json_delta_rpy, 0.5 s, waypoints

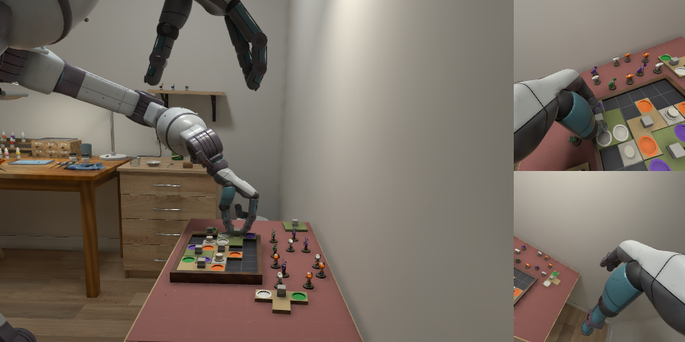R 653 -234 1214, 0 0 -100, 100 0 0, 119, tips 21 -14 152, 30 130 154, 6 130 155. L 692 177 832, -6 -26 -96, -100 -5 7, 5, tips 22 -38 153, 24 -73 154, 9 -54 87. Base. Camera 726 -764 1181, 1 98 -19, 100 -1 3

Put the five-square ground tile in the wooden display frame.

{"right": {"position": {"x": 0.5, "y": 0.1, "z": 0.5}}, "left": {"position": {"x": 0.6, "y": -2.8, "z": -2.6}, "rotation": {"roll": 0.0, "pitch": 0.3, "yaw": 0.0}, "grip": 0.00, "thumb": {"thumb_x": 1.3, "thumb_y": -3.4, "thumb_z": -0.7}, "index": {"index_x": -0.2, "index_y": 1.6, "index_z": -0.6}, "middle": {"middle_x": -0.6, "middle_y": 0.0, "middle_z": 0.4}}, "base": {"forward": -0.6, "left": -0.7, "turn_left": 0.0}}
